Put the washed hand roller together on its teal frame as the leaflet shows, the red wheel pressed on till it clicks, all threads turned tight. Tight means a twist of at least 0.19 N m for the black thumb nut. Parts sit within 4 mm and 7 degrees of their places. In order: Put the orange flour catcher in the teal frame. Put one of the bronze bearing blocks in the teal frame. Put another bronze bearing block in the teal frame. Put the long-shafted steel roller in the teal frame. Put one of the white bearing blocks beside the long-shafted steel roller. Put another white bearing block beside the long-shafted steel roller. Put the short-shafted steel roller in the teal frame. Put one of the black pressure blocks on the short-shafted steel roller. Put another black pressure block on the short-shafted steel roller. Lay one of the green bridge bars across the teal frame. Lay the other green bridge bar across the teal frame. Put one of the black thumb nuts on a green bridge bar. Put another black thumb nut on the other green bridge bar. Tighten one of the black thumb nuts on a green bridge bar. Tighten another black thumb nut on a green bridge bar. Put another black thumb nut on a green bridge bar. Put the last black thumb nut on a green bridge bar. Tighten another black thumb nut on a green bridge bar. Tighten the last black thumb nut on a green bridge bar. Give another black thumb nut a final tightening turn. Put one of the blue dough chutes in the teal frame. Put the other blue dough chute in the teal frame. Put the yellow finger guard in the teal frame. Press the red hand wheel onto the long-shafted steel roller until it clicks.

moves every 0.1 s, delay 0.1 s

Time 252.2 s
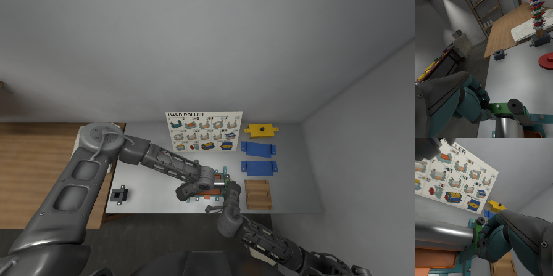C569 R527687251499600500542500591019t514529624i524561625m506564625r490543556e599636187 L474687251499600499588501547018t515472624i525440626m506437626r489457555e426594280 E500569

R499496499500453500500i500503500 L501496499500454500500t500505500i500493500m500495500r501501501
R501495499500441500500m500501499 L501495501500442500500i499492499r501501505
R501496499500439500500i500502500m500501500r500499503 L500495501500440500500t500501500i499495500r500501506
R500497499500440500500e548454546 L499498500500440500500t500499500i499499500r500501506e449501475
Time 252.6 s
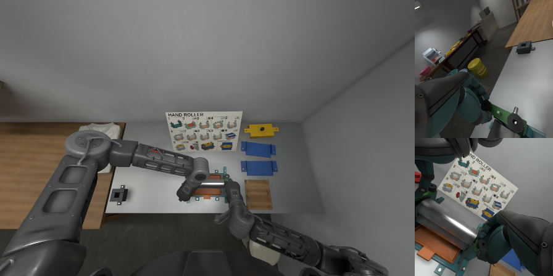C569 R526685250500600500489500599024t514526624i524565625m506566625r490543556e615627195 L475686251499600499551501586028t515476625i525433626m506433626r490458557e413597275 E500569

R500499498500442500500i500502500r500498505 L499499500500443499500t500498500r500501505
R501500500499447501500m500501500r500499505 L500500501500448499500r500501504
R501500500499452501500t501500501r500499505 L499500499500453500500r500501503e462497471
R501499500500456501500i500501501r500499504 L500500499500457500500
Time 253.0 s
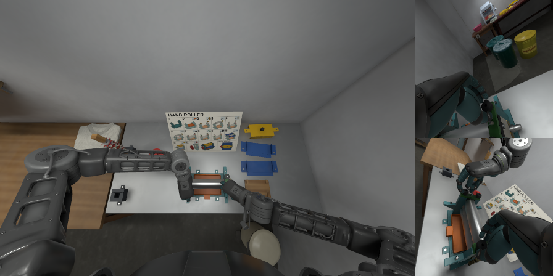C569 R526685250500600499420500560026t514526624i524567625m506567625r490541561e630610214 L475685251500600499472501596027t515475625i524432626m506432626r490459564e393598264 E500569

R501500500500458501500r500499503 L500500500500459499500
R501501500499458500500 L500501500500459499500
R501500501499458500500r500500501 L499500499500459500500
R500500501500459500500 L500499500500460500500
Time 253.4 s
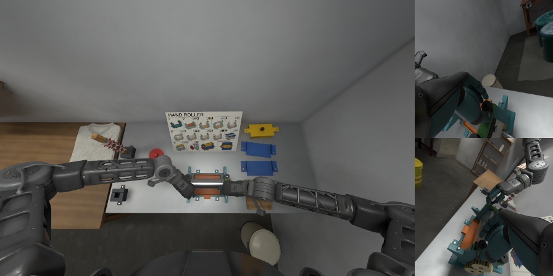C569 R527685250500600499400500503027t515526625i524568626m506568625r490540565e631602230 L475686251500600499421501562027t515474624i524432626m506432626r490460566e380597252 E500569

R500500500500460500500 L500499499500461500500
R500500499499460500500 L500500499500461499500
R501500500499460500500 L500500499500461499500
R501500500499461500500 L500500500500461500500
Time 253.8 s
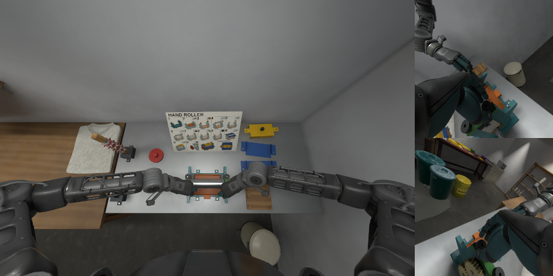C569 R527685250500600499415499447027t515526625i524568626m506568625r490540566e625602243 L474685251500600499400500509027t515474624i524432626m506432626r490460566e372597239 E500569

R500500501500460500500 L501500500500460500500
R500500501500458500500 L500501500501458500500
R500500501500456500500 L500501500501456501500e505524466
R500501500500451499500 L500501501500450501500
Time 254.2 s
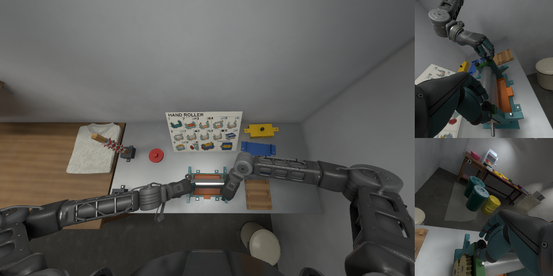C569 R528685250500600498466498406027t516526625i524568626m506568625r490540566e611605257 L474686250500600499415500447027t515474624i524432626m506432626r490460566e371607219 E500569

R500500501501445499500e456501533 L501500502501444500500
R499500501501442500500t499500500 L500500500501440500500
R500500501500441500500 L501500500501440501500e544550469
R500502501500440500500 L501502501500439501500
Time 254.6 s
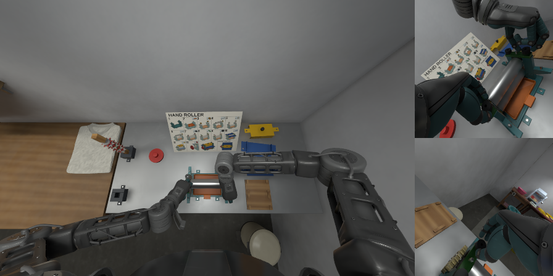C569 R528685250500600499533499406027t515526625i524568626m506568625r490540566e598605267 L475686250501600499468500405027t515474624i524432626m506432626r490460566e378619209 E500569

R500503501501442500500e458492520 L500504501500441501500
R500503500501460499500 L500503498500459501500
R500501500500483499500 L501501499500482501500
L500501500
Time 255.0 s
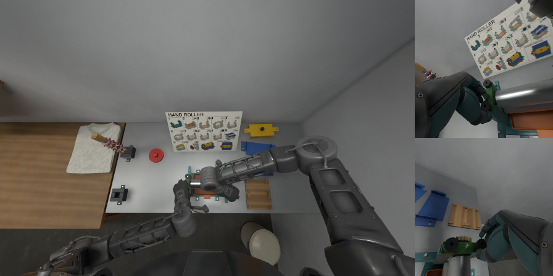C569 R528686251501600500589499455027t515526625i524568626m506568625r490540566e582603275 L475686250501600500542500409027t515475625i524432626m506432626r490460566e398635198 E500569

R499500500
hold
hold
R499502500t500506500i500493500m500495501 L500501500t500494500i500505500m500506500
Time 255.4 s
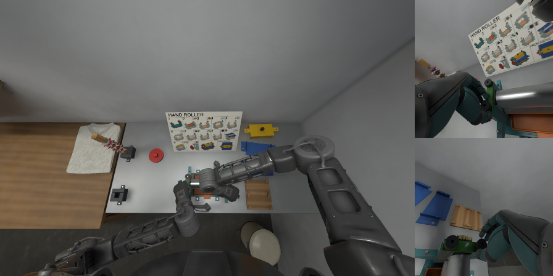C569 R528686251502600499590498457027t515526625i524568626m506568625r490540566e581603275 L475687250500600500545500411027t515475625i524432625m506432626r490460566e400636197 E500569

R500503500m500495501 L500503500
R500503500t500506500i500493500m500495500 Lt500495500i500506500m500506500
Rt500500499i500498499m500493499 Lt500501500i500506500m500501500
Rt501507498i499495498m500496498 L499501500t500498499i500502500m500502499
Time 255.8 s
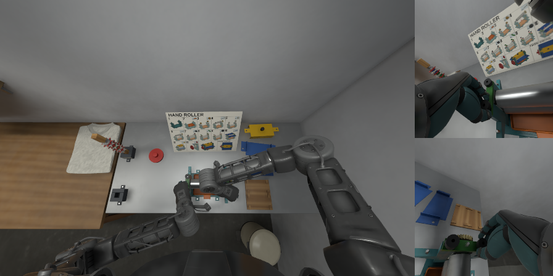C569 R528687251502600499590498457019t514529625i524562626m506563626r490540566e581603275 L475687250500600500545500411020t515472625i524437626m506437626r490460566e400636197 E500569

R500501499500502500500t502517495i498491497m500493497r500500498 L500501500500502500500t501487496i499504498m500506497r500500499
R500501500500513501500t503527491i498487496m499489495r500500497 L500501500500513500500t502477493i498508497m500510496r500500497e485493509
R500500500500528500500t503528490i497486496m499488495 L500501500500527500500t503471490i498512496m499513495
R500500499500544500500i497487495r500500497 L500500500500543500500t502473491i498512496r500500497
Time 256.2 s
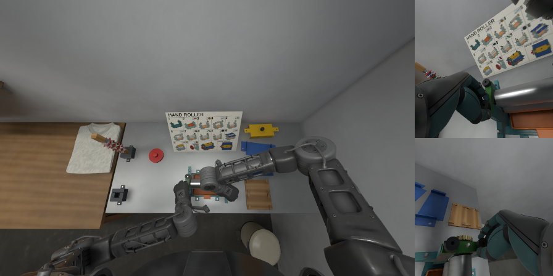C569 R528687251501600499584499446016t514530624i525561626m506562625r490540563e582603274 L475687250500600500534500406017t515470624i523439625m506438625r490460564e398635199 E500569

R500501499500554500500t504527490i497487495r500500497 L500501500500555500500r500500497
R500501498500559500500e544504476 L499501501500561500500t502474490m500512494e451451534
R500501498500560500500r500500497 L499501500500561500500r500500497
R500500499500557501500 L499501500500558500500
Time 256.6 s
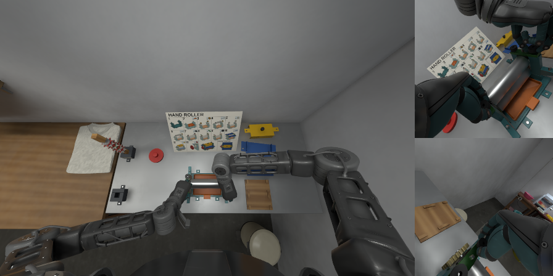C569 R528687250501600499511499401016t514530624i524561626m505561625r490541560e602606264 L475688250499600500449500414016t516470625i523439625m506439625r490460560e375615213 E500569

R500500498500553501500 L499500500499554499500t500473490m500511495r500499497
R500500498500548501500r500501498e537495470 L499500501499549499500
R499500499500544500500 L500500501500544499500
R499500499500540500500 L500500501500541499500t501474490m500512495r500499499e503476545
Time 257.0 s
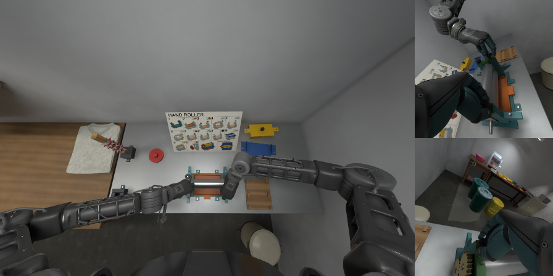C569 R528687250501600499443499418016t514530624i524561625m505561625r490541557e617605251 L475687250500600500405500468016t516470624i523439625m506438625r490459557e370603227 E500569

R499500499500539501500r500501499 L500501501500540500500
R499500499500539501500 L500500502500540500500
R499501499500539501500 L500500501500540500500r500499499
R499500499500539500500 L500500502500540500500
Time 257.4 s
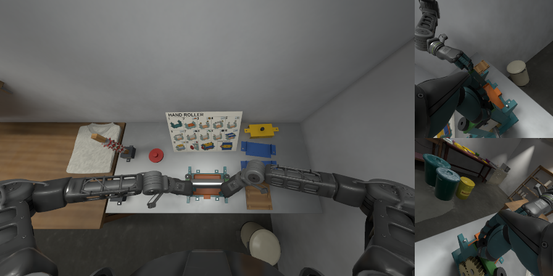C569 R527687250500600498411499455016t514530624i524561625m505561625r490542556e625603243 L474687250500600500401500517016t516470624i523439625m507438625r490458557e373596242 E500569

R499500499500539500500 L501500501500540500500
R499500499500539500500 L501500501499540500500
R499500499501539500500 L501500501499541500500
R498500499501540500500 L501500501500541500500
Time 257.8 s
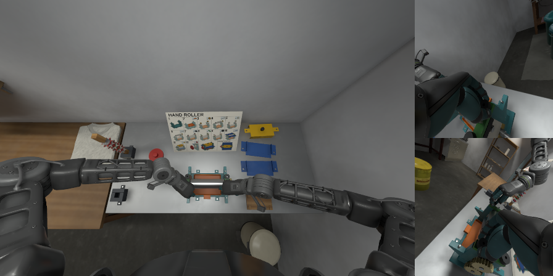C569 R527687250500600498400500510016t514530624i524561625m505562625r490542556e631603230 L474687250501600499426501567016t516470624i524439625m507438625r490457556e382593256 E500569

R499500499501541500500 L501500501500541500500
R499500500500544500500 L501501501500544500500
R498500500500550500500 L501501500500551500500t500475491e545501531
R498500500501556500500e473538454 L501500500500557500500
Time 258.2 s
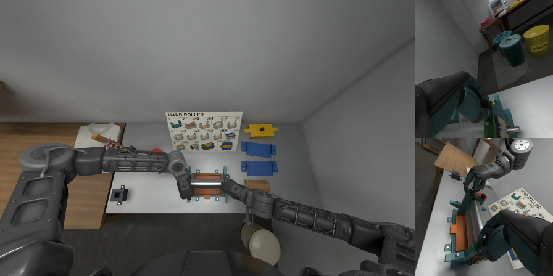C569 R527687250499600498431501572016t513530624i524560625m505562625r490542556e629613209 L474687251501600499488501599016t516470624i524439625m507438625r490457556e398595269 E500569

R499500501501560500500 L501500500500560501500
R499500501501562500500 L501501500500562501500
R499500501500563499500e437544458 L501500500500563500500e555494520
R499500501500555499500 L501500500500555500500
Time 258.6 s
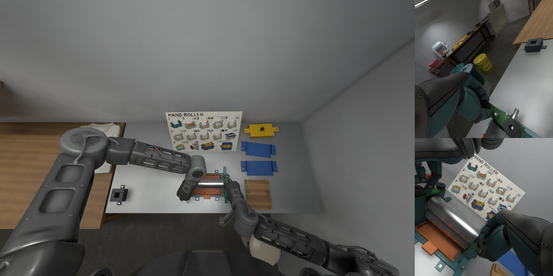C569 R527687250498600500499500600016t513530624i524561625m505562625r490542556e616626195 L474687251500600498559501580016t515470624i523439625m507438625r490457556e414594277 E500569

R499500500500533499500 L501500500500533501500
L501500499
L501500499500502500500
R500500500500500499500
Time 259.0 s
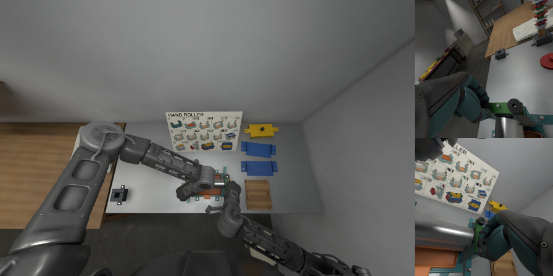C569 R527687251499600500538500592016t513531624i524561625m505562625r490542556e600635186 L474687251499600499586502551016t515470624i523439625m507437625r490457556e427592281 E500569

R500500500500502499500t504518494i498491497m500492496r500501500 L500500499500502500500t500483495i499508498m499509497
R500499500500506500500t501504499i500498499m500498499r500501500 L501500499500506500500t500496499i500502499m500502499e500505498
R500499500500501500500t500499500i500501500m500502500r500499500 L501500499500501500500t500501500i500498500m500498500e493510495
R499498500500477500500t500497500i500503500m500504500r500499500 L500498499500477500500t500503500i500496500m500496500
